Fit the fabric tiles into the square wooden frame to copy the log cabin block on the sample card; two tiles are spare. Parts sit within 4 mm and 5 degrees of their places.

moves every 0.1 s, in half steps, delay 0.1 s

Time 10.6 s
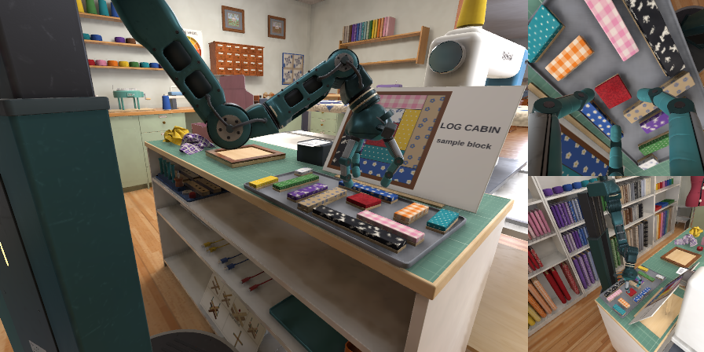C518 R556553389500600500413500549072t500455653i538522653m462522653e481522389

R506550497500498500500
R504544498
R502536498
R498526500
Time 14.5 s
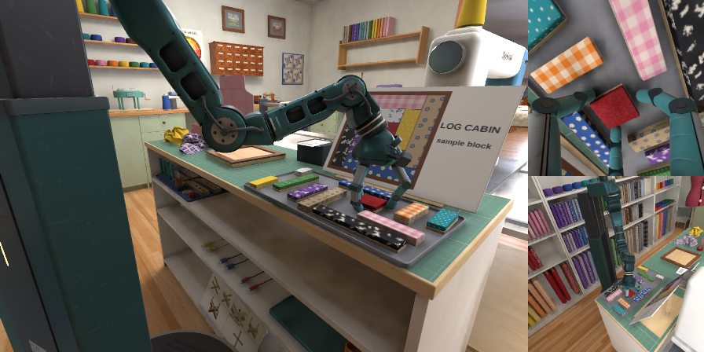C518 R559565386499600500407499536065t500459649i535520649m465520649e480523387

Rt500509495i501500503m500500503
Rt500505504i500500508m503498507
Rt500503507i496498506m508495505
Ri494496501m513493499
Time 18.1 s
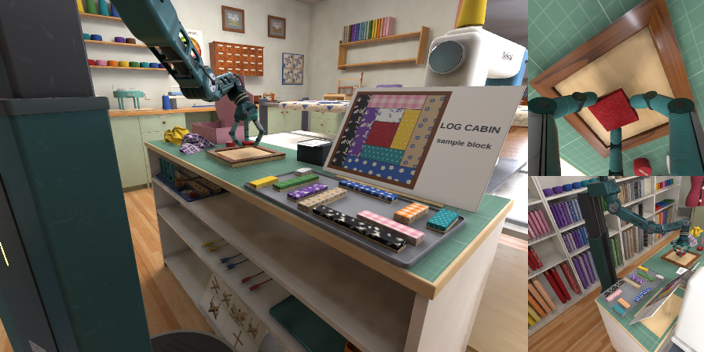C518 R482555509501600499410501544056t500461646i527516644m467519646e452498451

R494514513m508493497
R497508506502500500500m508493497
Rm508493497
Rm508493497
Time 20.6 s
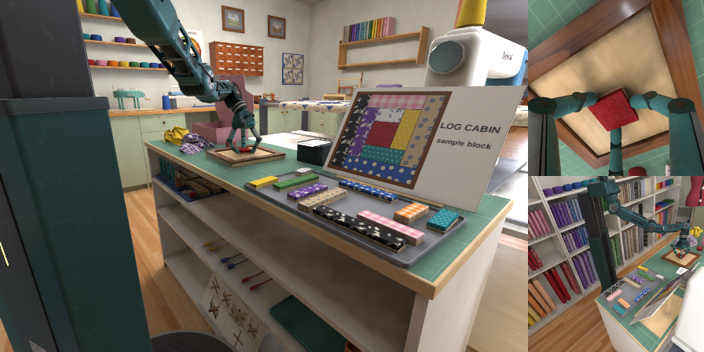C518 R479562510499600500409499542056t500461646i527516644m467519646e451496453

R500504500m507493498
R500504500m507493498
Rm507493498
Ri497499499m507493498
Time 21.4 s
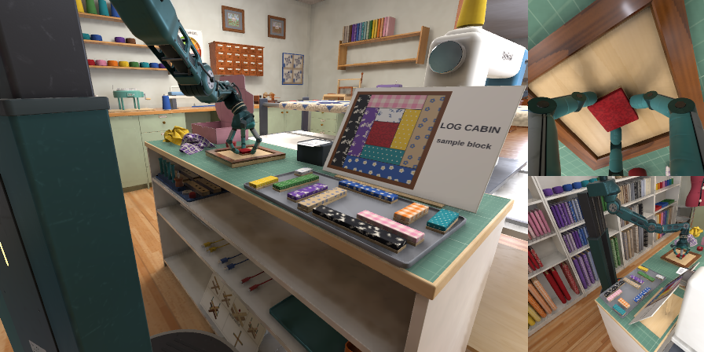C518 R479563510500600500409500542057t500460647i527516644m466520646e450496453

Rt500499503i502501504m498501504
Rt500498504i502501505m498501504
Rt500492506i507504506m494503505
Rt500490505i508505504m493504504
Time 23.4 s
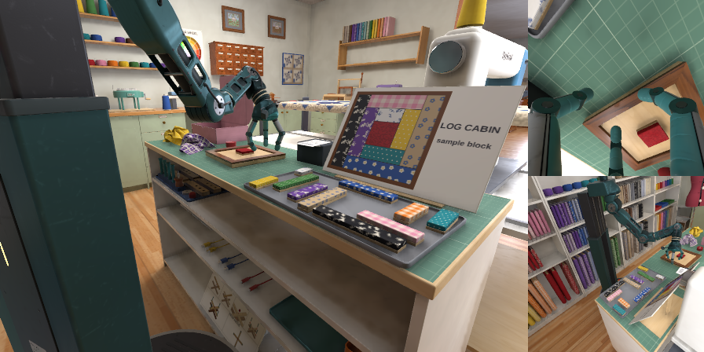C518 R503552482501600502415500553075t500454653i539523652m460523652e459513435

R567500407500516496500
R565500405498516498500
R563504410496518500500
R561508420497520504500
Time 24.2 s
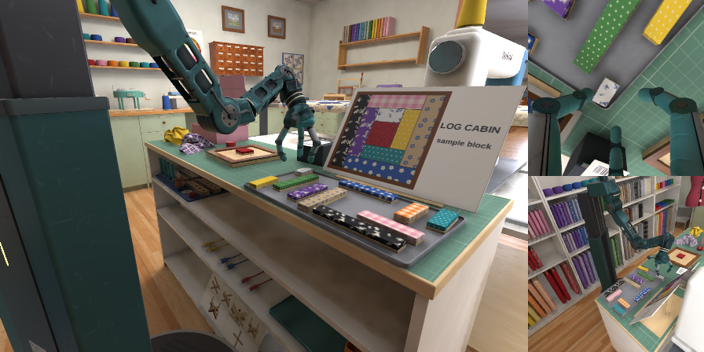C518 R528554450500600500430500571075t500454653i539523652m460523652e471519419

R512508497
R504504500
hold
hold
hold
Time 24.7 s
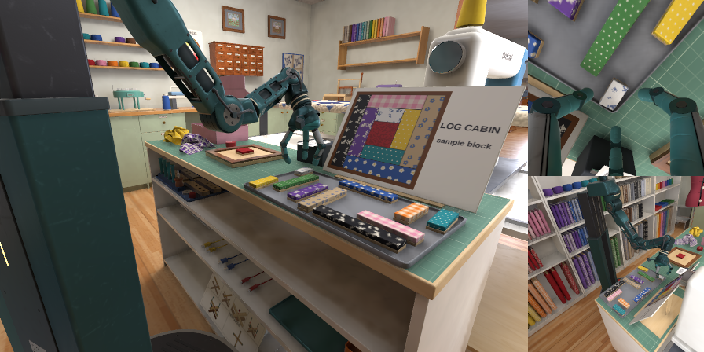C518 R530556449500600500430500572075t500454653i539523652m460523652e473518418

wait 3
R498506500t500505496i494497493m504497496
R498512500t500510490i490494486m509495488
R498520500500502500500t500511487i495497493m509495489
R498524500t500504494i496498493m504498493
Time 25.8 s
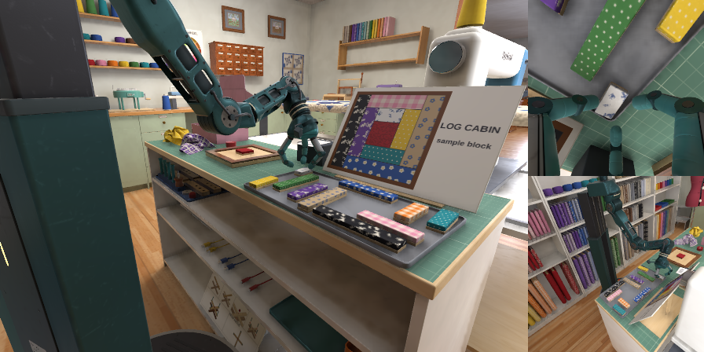C518 R529563450500600500431500572052t500465640i529517639m470517639e471519417

R500516500t500501503i495497498m505497498
R500510500t500501499i501500500m500500499
Rm499501500
hold
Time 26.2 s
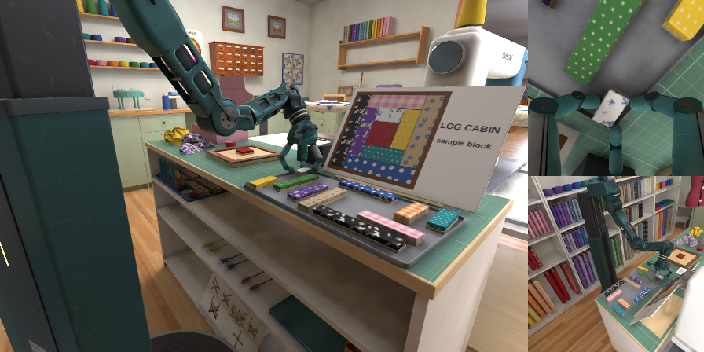C518 R529566450500600500431500572047t500466641i527515638m473515638e471520417

hold
Rt500505497i495497498m505497498
Rt500510498i491495498m508495498
Rt500501499i497498499m502499499
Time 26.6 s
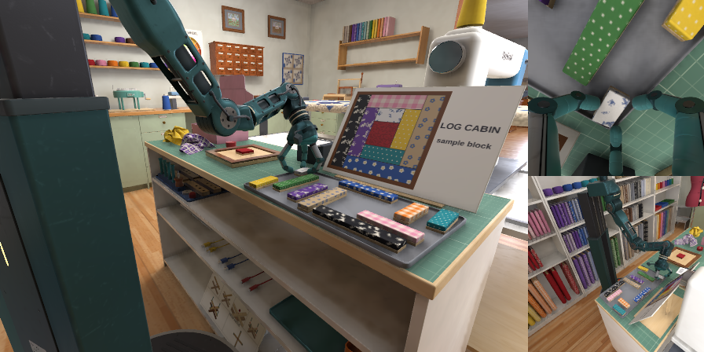C518 R529566450500600500431500572049t500468638i529517638m472516638e471520417

Rt500501498i497498497m503498497
Rt500502497i497498497
Rt500505497i495497497m505497497
Ri497498498m503498498
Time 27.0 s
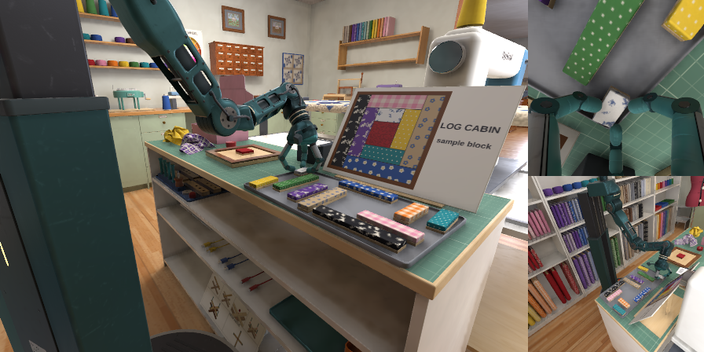C518 R529566450500600500431500572040t500470636i524514635m476514635e471520417

Rt500506499i496498499m504497499
R500492500
R500478500t500506498i496498499
R495460507500496498500
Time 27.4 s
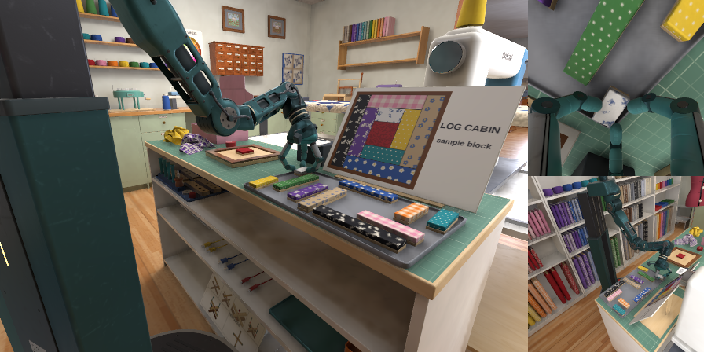C518 R529565449500600500431500572038t500470637i523513636m477513635e471520417

R484446518500488500500
R464446539500474500500
R445458563500458500500
R434474583500446500500
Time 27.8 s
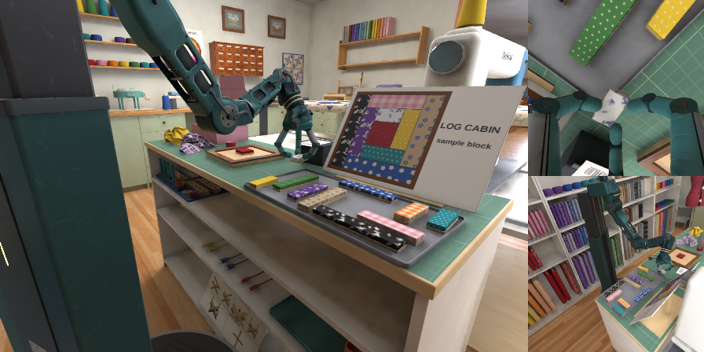C518 R524555455501600500422500563038t500470637i522513636m478513635e470519419

R431486591500440500500
R433494595500440500500
R435498597500440500500
R439498596500442502500
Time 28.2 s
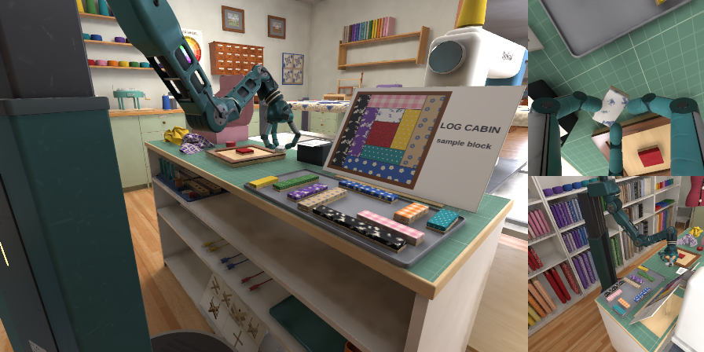C518 R510552474501600499403501525038t500470637i522513636m478513635e463519425

R440500598502442502500
R442502600502440500500
R444502600502440500500
R447504595502444500500
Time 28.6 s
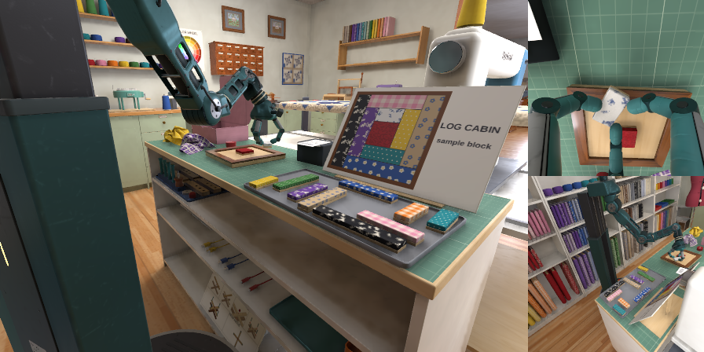C518 R498552495501600499402501483038t500470637i522513636m478513635e457515433

R455508590502450500500
R463514575502458502500
R473518558502468502500
R485518538502480500500
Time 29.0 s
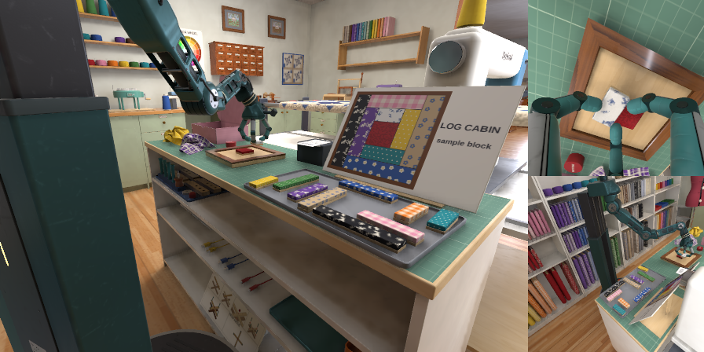C518 R489555512500600499413500450038t500470637i522513636m478513635e455509441

R493516521502490500500
R499510506502496500500
hold
hold
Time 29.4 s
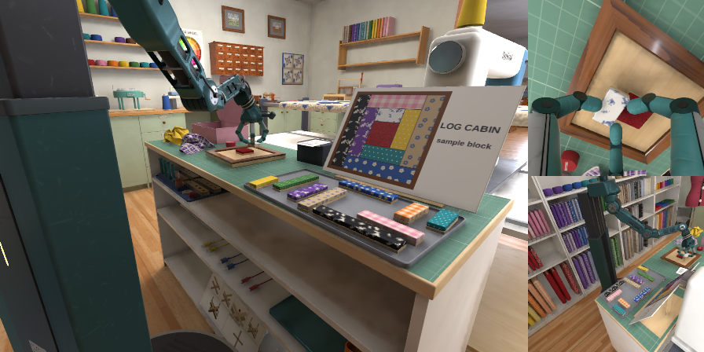C518 R488557516501600500417500444038t500470637i522513636m478513635e454507444

hold
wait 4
R500500500
R500502502
R498504502
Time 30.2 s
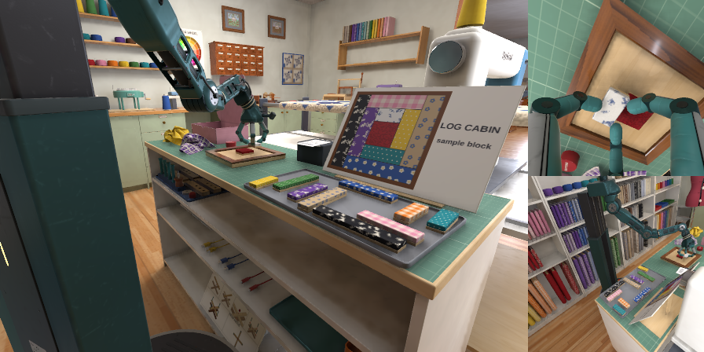C518 R488558516501600500417501444038t500470637i522513636m478513635e454507443

R498506500
R498510498500498502500
R500512498
R498510498
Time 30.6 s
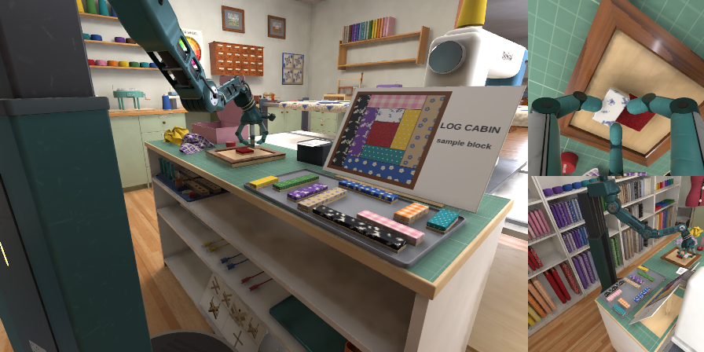C518 R487559516500600500417500444038t500470637i522513636m478513635e454507443

R496508499
R494508499
R496506499
R498504498
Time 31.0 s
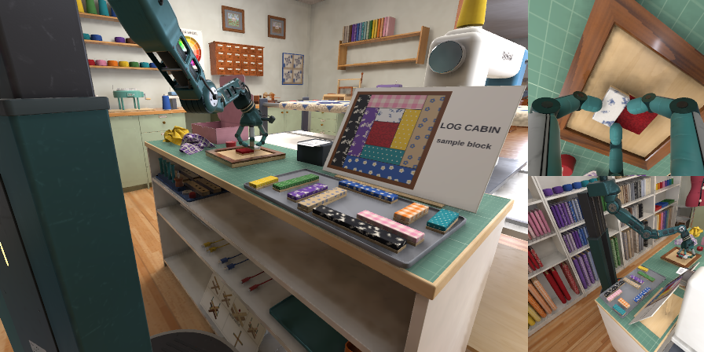C518 R487561516500600500417500444038t500470637i522513636m478513635e454508443

hold
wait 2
Rt500503499i498499499m502499499
Rt500501500i499500500m501500500
Rt500499500i501500500m499500500
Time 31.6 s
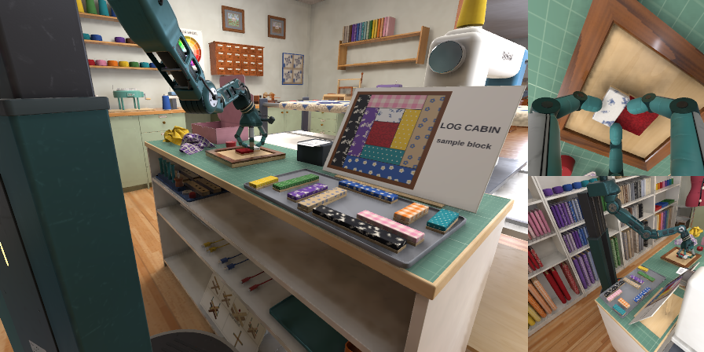C518 R487561516500600500417500444038t500470637i522513636m478513635e454508442

Rt500498500i502501500m498501500
Rt500497500i503502500m497502500
Rt500498499i504503500m496503500
R500494498
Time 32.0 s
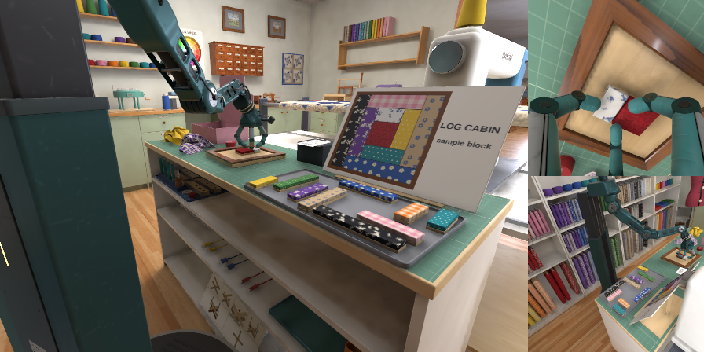C518 R487561516500600500417500444043t500467637i524514636m476514636e454508442

R500478496i503502501m497502501
R502462484500502500500t500501500
R505454461500506500500
R510456432498510500500
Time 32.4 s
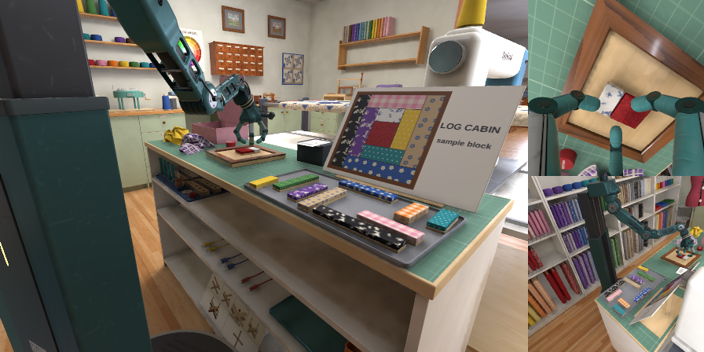C518 R487556513500600501417500444048t500467637i528516636m472516636e454509442

R514466404498512500500
R518478385498514500500
R519490375498514500500
R517496375498514500500
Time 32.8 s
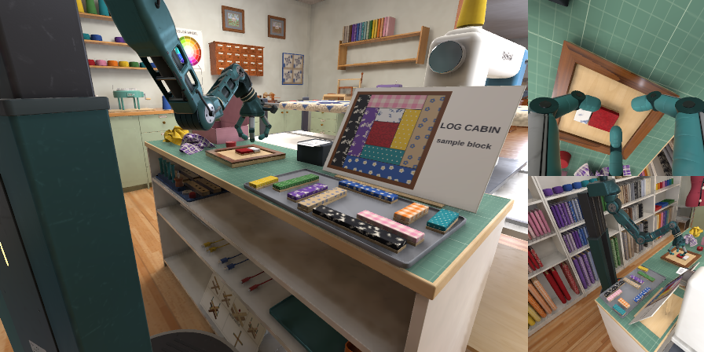C518 R490549493500600501412500452048t500468637i528516637m472516636e453518430

R517502375498516500500
R519502375498516500500
R519502375498516500500
R517500377496516500500
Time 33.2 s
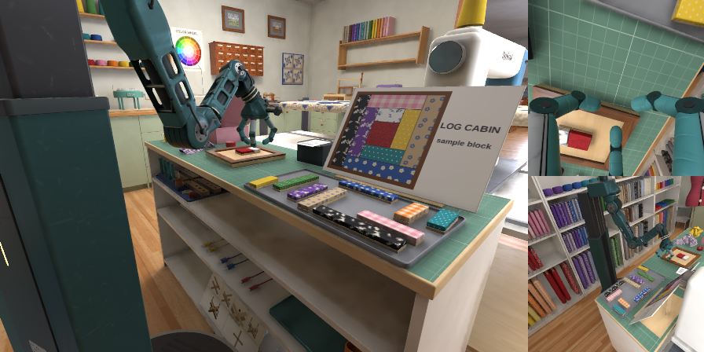C518 R493549467500600501408501462048t500468637i528516637m472516636e452528413

R517502377496516500500
R517504379498514500500
R517506389498514500500
R515508406498512500500
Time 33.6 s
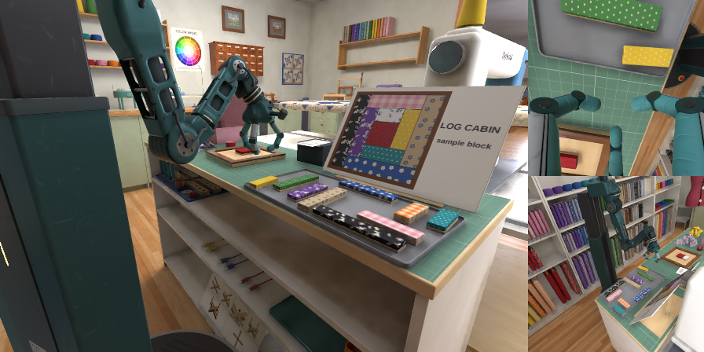C518 R496550442500600501404500472048t500468637i528516637m472516636e448532398

R511512426498510500500
R508514449
R505512471498504498500
R503508488
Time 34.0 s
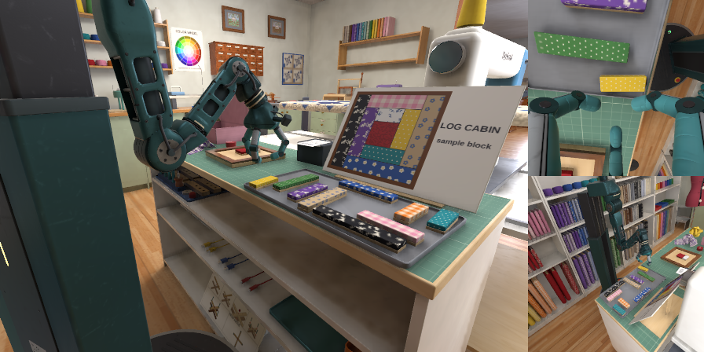C518 R498552429500600500403500478048t500468637i528516637m472516636e443534389

hold
R500502500
hold
hold
hold
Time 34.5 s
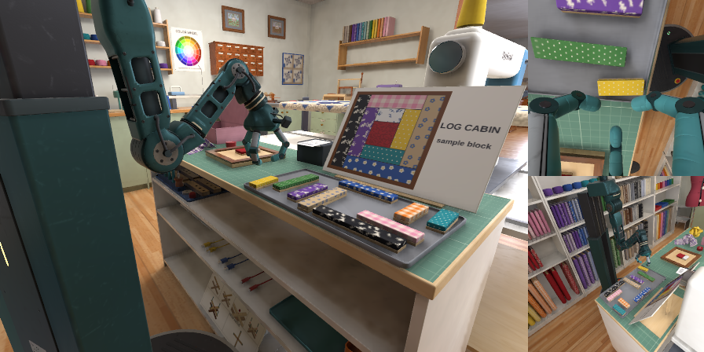C518 R498553428501600500402500479048t500468637i528516637m472516636e442534388

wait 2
R501506496t500498502i501501502m499501502
R503514492
R506524485
R508532481500498502500
R509538477
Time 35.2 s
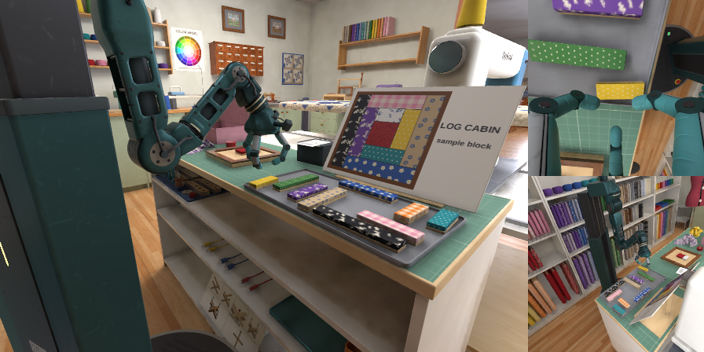C518 R499555426500600500402500479051t500466638i529517638m471517638e440534386

R509540477
R504536485
R501530494
R500520498
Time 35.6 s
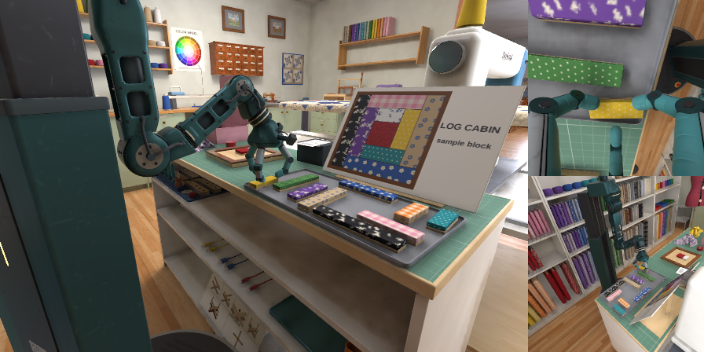C518 R500563422499600500403499478051t500466639i529517638m471517638e436534383

R500512500
R500506500
hold
hold
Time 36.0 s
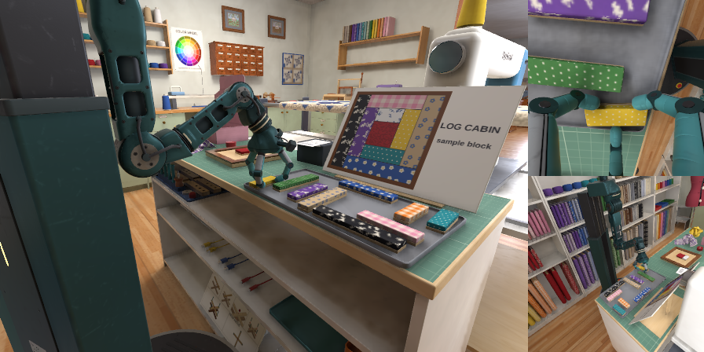C518 R501566422500600500403500478051t500466639i529517638m471517638e435534382

hold
Rt500506498i495497498m505497498
Ri491495498m509495498
hold
Rt500503499i497498499m497501500
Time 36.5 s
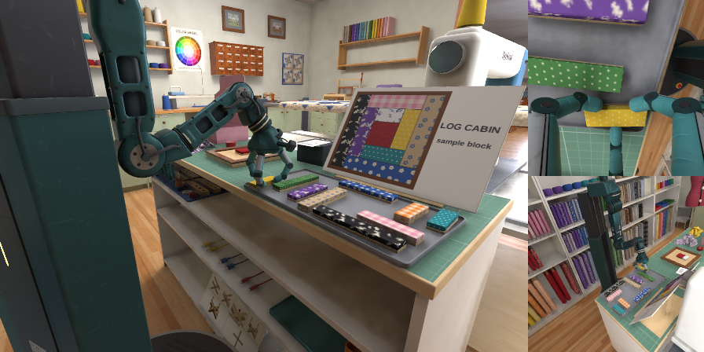C518 R500566422500600500403500478041t500471637i525514637m474515638e435534382

Rt500497501m503499498
Rt500498501i495497497m506497497
Rt500500499i493496496m510495495
Rt500502499
hold
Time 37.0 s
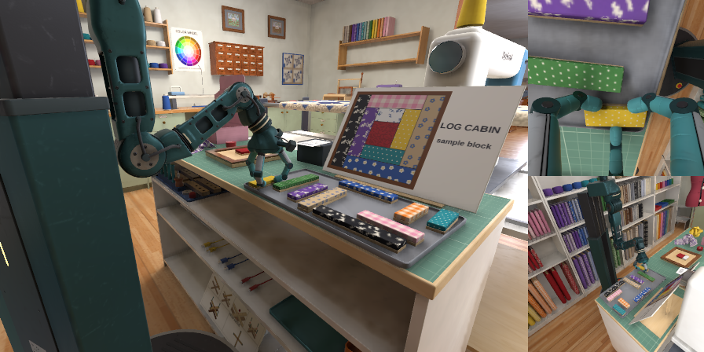C518 R500566422500600500403500478041t500470637i523513637m475515637e435534382

hold
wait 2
R500492500
R500476500
R499458510i495497497
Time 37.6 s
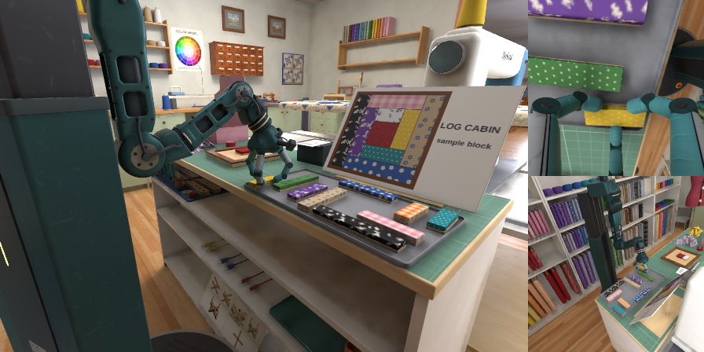C518 R500565422500600500403500478040t500470637i522513636m474515637e435534382

R497446527
R494446553500502500500
R490458584500506500500
R485474607500506500500
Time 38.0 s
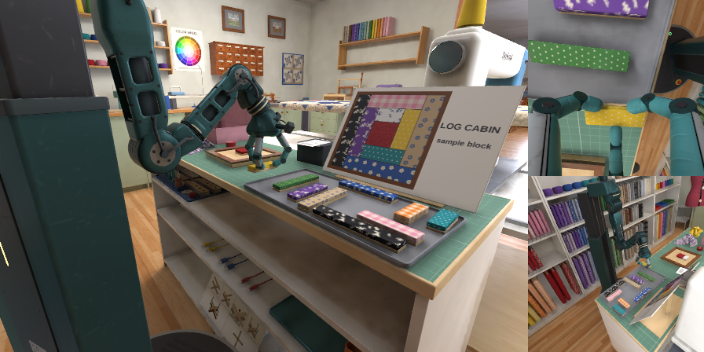C518 R500555429500600500402500479040t500470637i522513636m474515637e441534387

R484486615500506500500
R484492617500506502500
R484496617500508502500
R484498617500508500500
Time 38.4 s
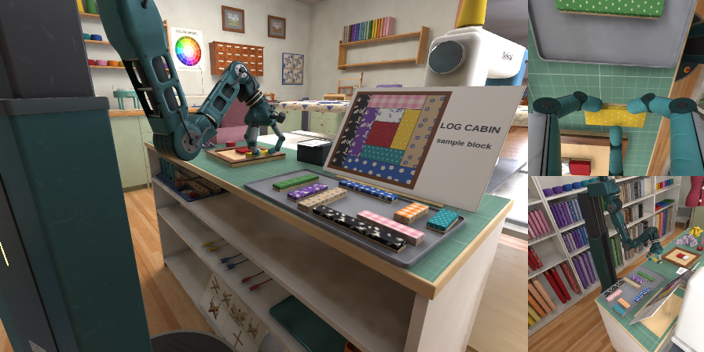C518 R497552453500600499401500483040t500470637i522513636m474515637e449532402

R484500615502506500500
R484500615502506500500
R484502615502506500500
R485504611502506500500
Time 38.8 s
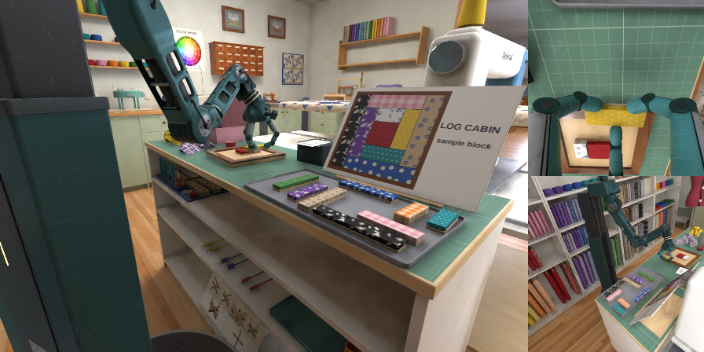C518 R493552477500600499401500489040t500470637i522513636m474515637e453525419

R486508602502506500500m508495496
R490512584
R492516563502502500500
R495518541502502500500
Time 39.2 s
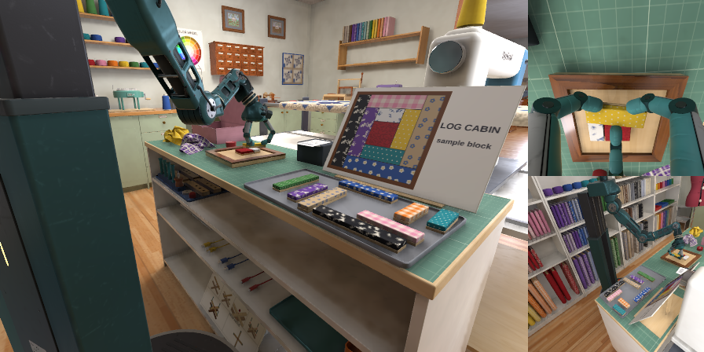C518 R491554497500600499400500492039t500471637i521512636m474515637e454515434

R498516520
R501512506
hold
hold
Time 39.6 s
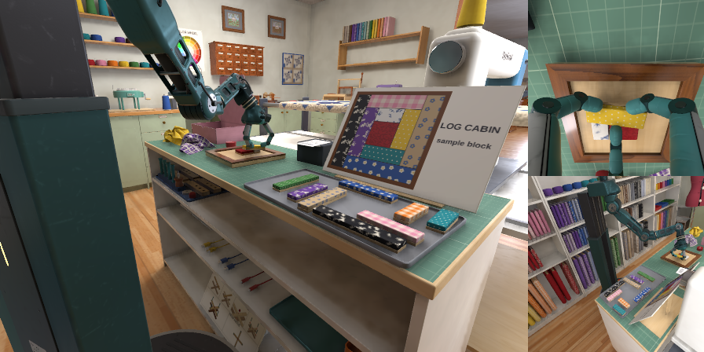C518 R491557501500600500400500493039t500471637i521512635m474515637e454512438

hold
R500500500
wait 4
R498502500500498500500
R498504500500494500500
R498506500500490500500
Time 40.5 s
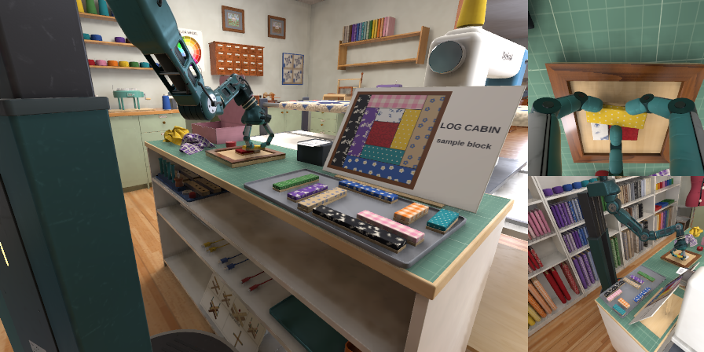C518 R490558501500600500400500492038t500471637i520512635m475515637e454513438

R500508500500492500500
R500512502
R498512502
R497508504
